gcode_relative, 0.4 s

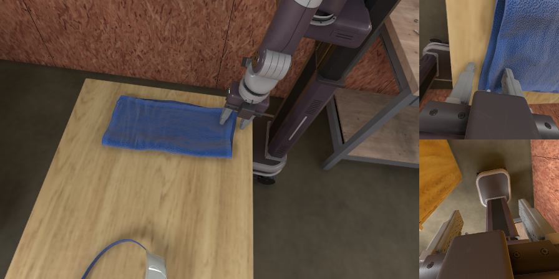R 348 11 1247, 0 0 -100, 0 -100 0, 94. L 208 483 1032, 15 1 -99, 99 5 16, 46. Camera 269 916 1635, -1 -51 -86, -98 -17 12

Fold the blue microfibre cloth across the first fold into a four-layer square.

T1 G91 G1 X-0.3 Y0.1 Z0.1
T2 G91 G1 X11.0 Y1.0 Z-2.3 A-0.3 B-0.1 C0.0 S16.6
